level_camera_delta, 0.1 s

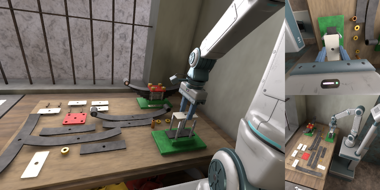R 214 295 474, 0 100 0, -26 0 96, 44. Base. Camera 462, 5 44 90, 99 -11 0

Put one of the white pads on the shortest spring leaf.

R500501500500500500497 B500500500
